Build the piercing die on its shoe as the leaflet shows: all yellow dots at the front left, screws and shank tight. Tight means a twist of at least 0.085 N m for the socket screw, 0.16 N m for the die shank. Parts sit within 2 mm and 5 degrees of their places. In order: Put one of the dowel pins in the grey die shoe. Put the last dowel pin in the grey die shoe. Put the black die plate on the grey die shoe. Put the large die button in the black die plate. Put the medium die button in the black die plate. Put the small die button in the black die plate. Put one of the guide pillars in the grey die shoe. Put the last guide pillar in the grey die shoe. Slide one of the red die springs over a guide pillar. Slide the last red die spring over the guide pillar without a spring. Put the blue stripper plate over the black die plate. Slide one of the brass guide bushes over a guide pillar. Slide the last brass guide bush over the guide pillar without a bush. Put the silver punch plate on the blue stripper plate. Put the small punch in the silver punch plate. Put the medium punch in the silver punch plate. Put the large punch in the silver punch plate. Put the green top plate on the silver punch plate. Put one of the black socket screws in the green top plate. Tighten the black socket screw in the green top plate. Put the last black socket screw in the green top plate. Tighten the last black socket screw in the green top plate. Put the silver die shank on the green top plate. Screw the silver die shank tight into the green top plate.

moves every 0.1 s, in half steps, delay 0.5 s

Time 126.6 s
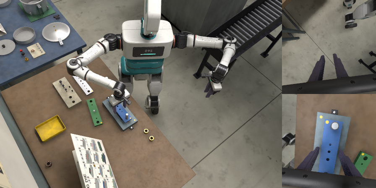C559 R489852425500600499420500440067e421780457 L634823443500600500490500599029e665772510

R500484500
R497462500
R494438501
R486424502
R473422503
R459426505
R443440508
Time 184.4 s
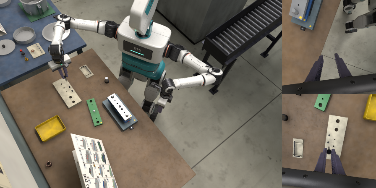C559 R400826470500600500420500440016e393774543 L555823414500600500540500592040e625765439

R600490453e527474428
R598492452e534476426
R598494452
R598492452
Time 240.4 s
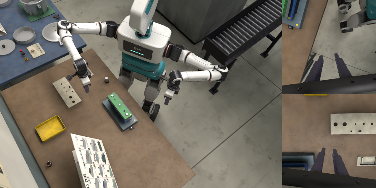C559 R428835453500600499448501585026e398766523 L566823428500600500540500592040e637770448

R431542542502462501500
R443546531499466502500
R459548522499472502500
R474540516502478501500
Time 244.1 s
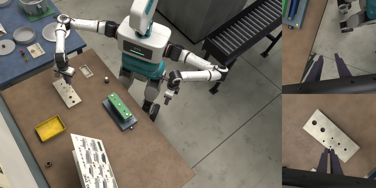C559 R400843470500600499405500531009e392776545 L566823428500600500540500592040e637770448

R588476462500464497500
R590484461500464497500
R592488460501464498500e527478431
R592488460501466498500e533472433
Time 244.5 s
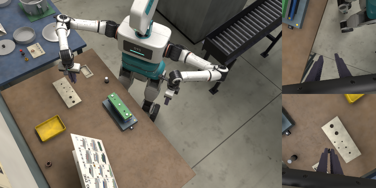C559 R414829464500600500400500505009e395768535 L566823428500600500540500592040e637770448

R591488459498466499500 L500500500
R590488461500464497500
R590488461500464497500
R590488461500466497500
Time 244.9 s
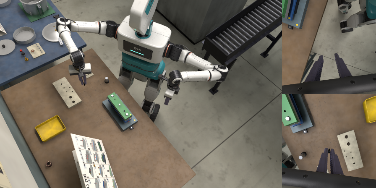C559 R431824457501600500402501481009e398765524 L566823428500600500540500592040e637770448

R590492461498466499500
R588498462498464499500
R575514468500468500500
R557528475500474500500
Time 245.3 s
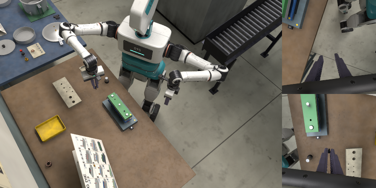C559 R452822449502600501411502455009e406760508 L566823428500600500540500592040e637770448

R537532482500482497500
R520528490500486497500
R508518496
hold
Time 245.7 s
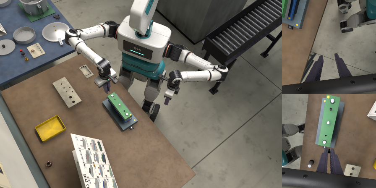C559 R473820440502600502428503431009e422759491 L566823428500600500540500592040e637770448

hold
hold
R500508500
R500516500
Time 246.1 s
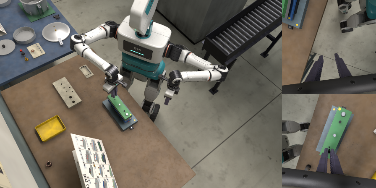C559 R480826437502600503437504422009e425762487 L566823428500600500540500592040e637770448

R499518502
R499516502e499498502
R500518500499500502500e499500502
R500520500
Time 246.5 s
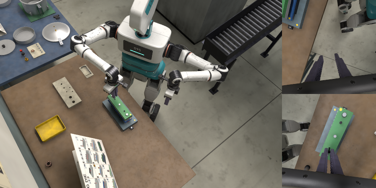C559 R481827436502600503438504422009e425762487 L566823428500600500540500592040e637770448

R500524500
R500522500
R500514500
hold
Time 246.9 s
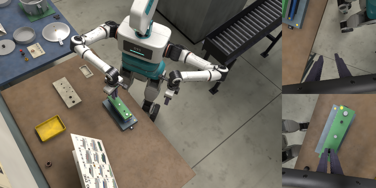C559 R481832436502600502438503422009e425763486 L566823428500600500540500592040e637770448

hold
R499502502500542500500
R499502502502584501500
R499502502503600502500
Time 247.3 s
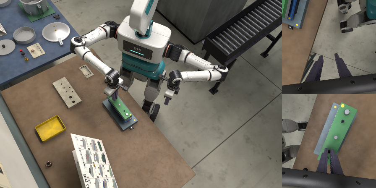C559 R481836436502600502438503422009e425765486 L566823428500600500540500592040e637770448

R499502502503602502500
R500502500503602502500e508476503
R499502502503602502500
R499502502502602504500
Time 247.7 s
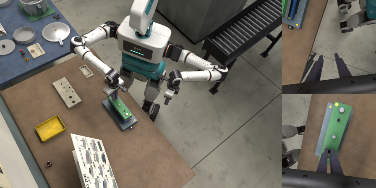C559 R481836436502600502417503444009e424764486 L566823428500600500540500592040e637770448

R499502502502602504500
R499502502503602502500
R500502500503602502500
R500502500503602502500
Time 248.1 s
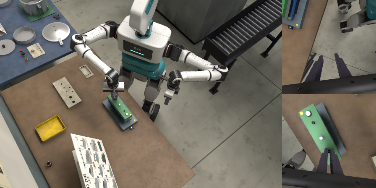C559 R481836436503600502400502508009e425761487 L566823428500600500540500592040e637770448

R500502500503602502500e517472504
R500502500503600502500
R500502500503600502500
R500502500503602502500
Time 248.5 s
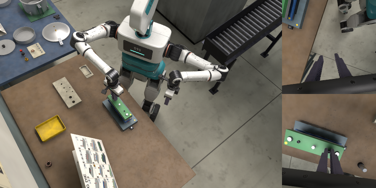C559 R481836436503600502434501575009e426757488 L566823428500600500540500592040e637770448

R500502500503596502514
R500500500503560502505
hold
hold
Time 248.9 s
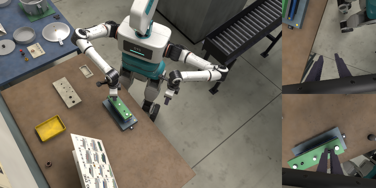C559 R481836436503600502514498599009e430750489 L566823428500600500540500592040e637770448

hold
hold
R500498500500500500500
hold
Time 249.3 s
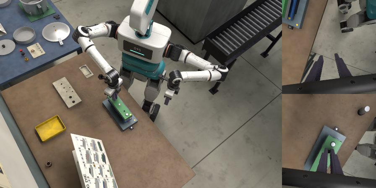C559 R481836436502600502557497582009e432747490 L566823428500600500540500592040e637770448

R500500500
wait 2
R500500500496500502500
R500500500495492504500
R500500500495456504500
R502500501499416502500
R500500500500398500500
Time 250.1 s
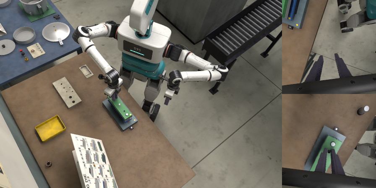C559 R481836436502600502557497582014e432747490 L566823428500600500540500592040e637770448

R500500497500394500500
R500500500500394500500
R500500500500394500500
R500500500500394500500
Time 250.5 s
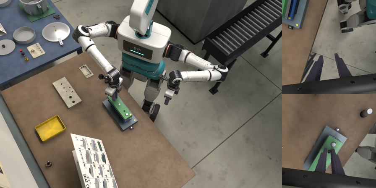C559 R481836437500600499536501593014e431748490 L566823428500600500540500592040e637770448

R500500500500394500500
R500500500499394502500e494514498
R500502500499394502500
R502500501500394500500
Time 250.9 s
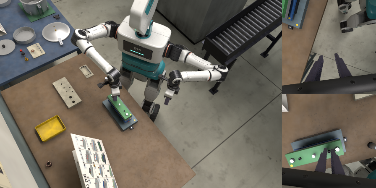C559 R481836436500600500468500595014e429753489 L566823428500600500540500592040e637770448

R500500500500394500500
R500500500500394500500
R500500500500394500500
R500500500500394500500e497510498
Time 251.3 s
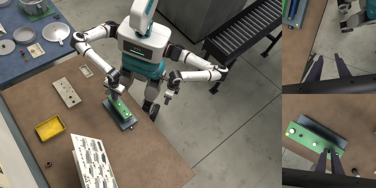C559 R481836436500600499406500534014e426758487 L566823428500600500540500592040e637770448

R498500499500394500500
R500502500502394501500
R500502500502394501500
R500500500500394500500
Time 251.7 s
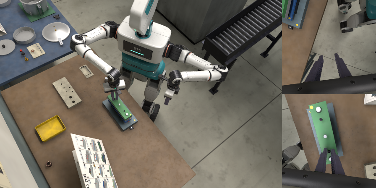C559 R481836437500600499410500456014e425763487 L566823428500600500540500592040e637770448

R500500500500394500500
R499500502500394500500
R500500500500394500500e498508499
R500500500500394500500
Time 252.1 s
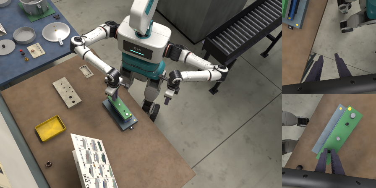C559 R481836436500600500469500405014e424766486 L566823428500600500540500592040e637770448

R500500500500394500500
R500500500500394500500
R500500500499394502500
R500500500499394502500
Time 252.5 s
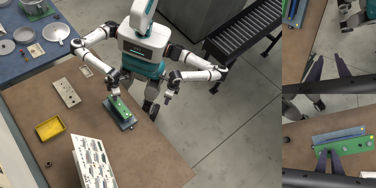C559 R481836436500600500547500412014e423769486 L566823428500600500540500592040e637770448

R500500500502394501500
R501500498500394500500e501504498
R500500500500402500486
R499502502499438502500
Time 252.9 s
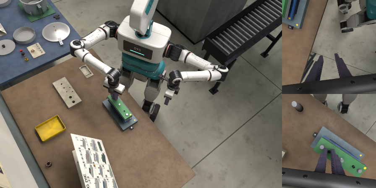C559 R481836436500600500593499462014e423771485 L566823428500600500540500592040e637770448

hold
hold
hold
hold
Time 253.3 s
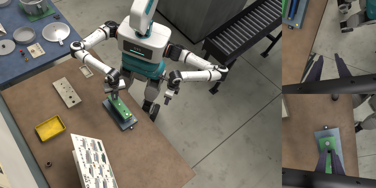C559 R481836436500600500587500549014e423773485 L566823428500600500540500592040e637770448

hold
R500504500501544498500
R500504500501588498500
R500504500500606500500
R500504500500608500500
R500502500501608498500e500486503
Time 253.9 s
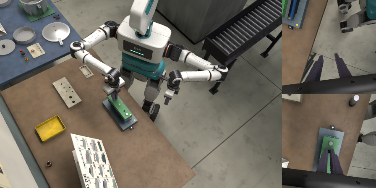C559 R481836436500600499577501564009e423774485 L566823428500600500540500592040e637770448

R500502500501608498500
R500502500500606500500
R500502500500606500500
R500502500500606500500
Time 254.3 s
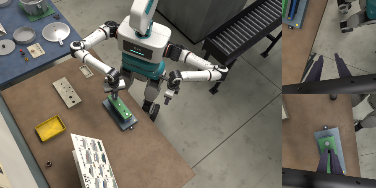C559 R481836436500600499598500518009e423773485 L566823428500600500540500592040e637770448

R500502500500606500500
R500502500500606500500e502482504
R500502500500606500500
R500502500498604499500
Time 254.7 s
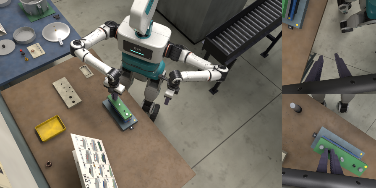C559 R481836436500600500581500442009e423770485 L566823428500600500540500592040e637770448

R500502500498604499500
R500502500500606500500
R500502500500606500500
R500502500500606500500e504480505
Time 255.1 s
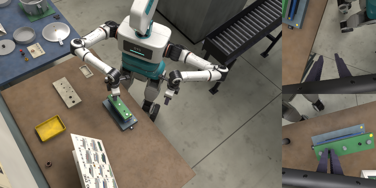C559 R481836436500600500505500400009e424766486 L566823428500600500540500592040e637770448

R500502500500606500500
R500502500500604500500
R500502500498604499500
R500502500498606499500
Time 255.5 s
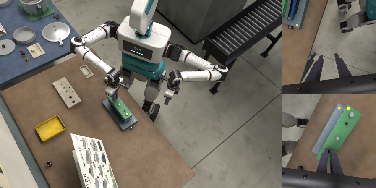C559 R481836436500600500440500420009e425765486 L566823428500600500540500592040e637770448

R500502500500606500500e509476504
R502502501500606500500
R502502501500606500500
R500502500501604498500
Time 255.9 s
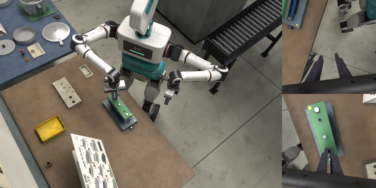C559 R481836436500600500401500487009e426761487 L566823428500600500540500592040e637770448

R500502500501604498500
R502502501500606500500
R502502501500606500500
R500502500500604500500e518472506
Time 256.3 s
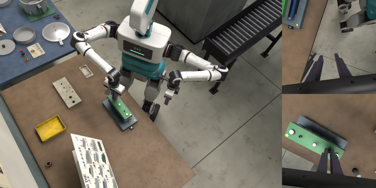C559 R481836436500600499428500570009e428755488 L566823428500600500540500592040e637770448

R500502500500598500514
R500500500500562500505
hold
R500498500500502500500
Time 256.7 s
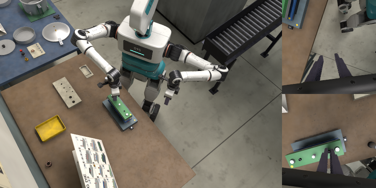C559 R481836436500600499499501600009e430751489 L566823428500600500540500592040e637770448

hold
hold
R500500500
hold
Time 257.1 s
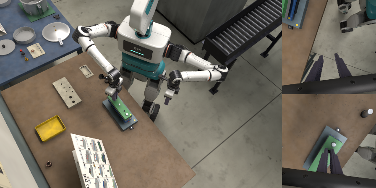C559 R481836436500600500553500585009e432747490 L566823428500600500540500592040e637770448

hold
R500500500500456500500
R500500500500412500500
R500500500500396500500
R500500500500394500500
R500500500500394500500
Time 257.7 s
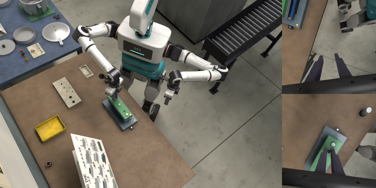C559 R481836436500600500553501585014e432747490 L566823428500600500540500592040e637770448

R500500500500394500500
R500502500500394500500
R498502499499394502500
R500500500499394502500e495514497
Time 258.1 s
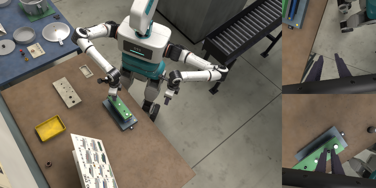C559 R481836436500600499494501600014e429752489 L566823428500600500540500592040e637770448

R502500501500394500500
R500500500500394500500
R500500500500394500500
R500500500500394500500
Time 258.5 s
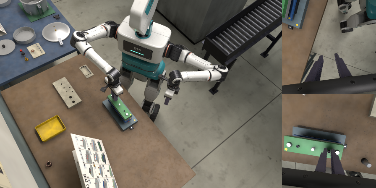C559 R481836437500600500424500565014e426758488 L566823428500600500540500592040e637770448

R500500500500394500500
R498500499500394500500e500508497
R500500500500394500500
R503500500499394502500
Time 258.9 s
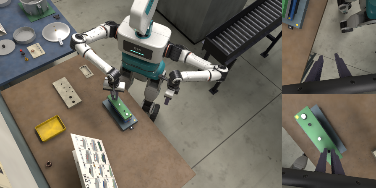C559 R481836437500600500400500501014e425760487 L566823428500600500540500592040e637770448

R500500500499394502500
R500500500502394501500
R500500500502394501500
R500502500500394500500
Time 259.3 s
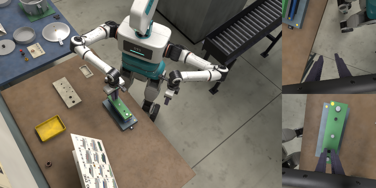C559 R480836436500600500437500422014e424764486 L566823428500600500540500592040e637770448

R500500500500394500500
R500500500500394500500
R500500500500394500500e498508499
R500500500500394500500
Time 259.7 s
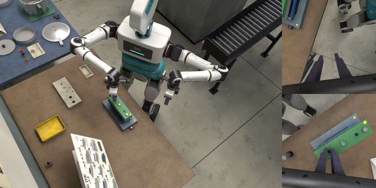C559 R481835436500600500502500400014e424767486 L566823428500600500540500592040e637770448

R500500500499394502500
R500502500500394503500
R500500500502394501500
R500500500500394500500
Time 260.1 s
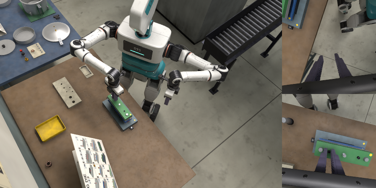C559 R481836436500600500573500432014e423771485 L566823428500600500540500592040e637770448

R500500500500402500487e500502500
R500502500500438500500
hold
hold
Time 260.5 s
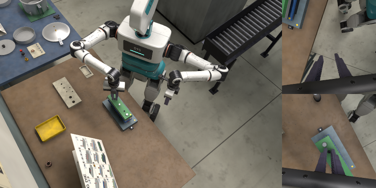C559 R481836436500600500599500515014e423773484 L566823428500600500540500592040e637770448

R500500500500500500500
hold
hold
hold
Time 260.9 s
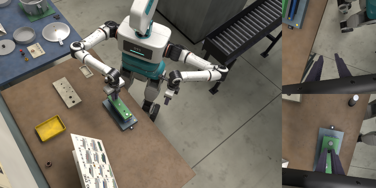C559 R481836436500600500575500566014e423774485 L566823428500600500540500592040e637770448

hold
R500500500500544500500
R500500500500588500500
R500500500500604500500
R500500500500606500500
R500500500500606500500
